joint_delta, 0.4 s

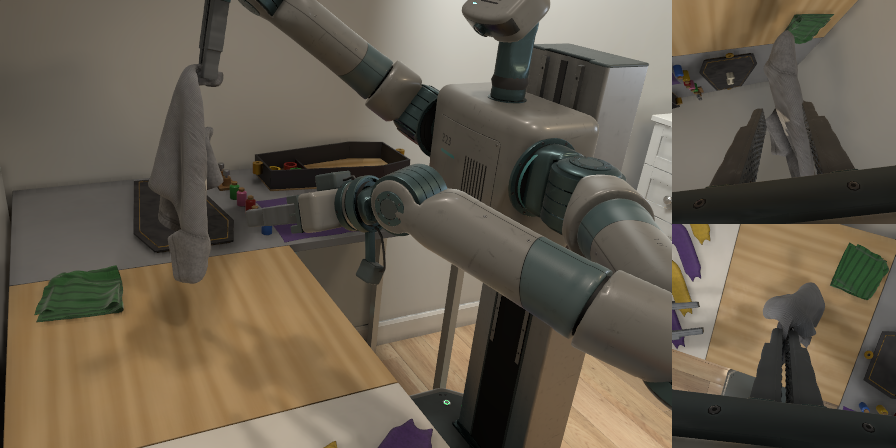R joints 127 26 -84 85 -64 99 -122, 580 -79 1212, 21 17 -96, 16 -98 -14, 5. L joints 91 66 -77 130 -79 34 -10, 542 120 1045, 38 -84 -39, 93 35 13, 42. Torso joints 554. Base. Camera 804 915 1423, -38 -82 -42, -92 40 6

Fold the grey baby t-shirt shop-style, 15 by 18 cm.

R500500500500500500501495 L387527525582200307784500 B500500500
